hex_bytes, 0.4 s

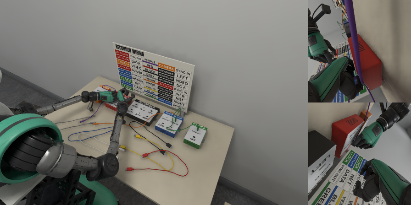R -159 772 875, 61 7 79, -79 0 61, 10, tips 17 29 107, 18 65 108, 7 44 74, -10 40 66, -22 40 59. L -275 862 953, 48 31 82, -86 0 51, 0, tips 14 -37 106, 19 -55 108, 7 -45 63, -10 -43 56, -22 -42 51. Base. Camera 917, -1 70 71, 100 1 0

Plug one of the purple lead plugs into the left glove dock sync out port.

800800800800800800E5480080080080080080080080080080080080080080080080E7FD801800800800FFF7FB7DB7D87F47E7833800800800800800800800800800800800800
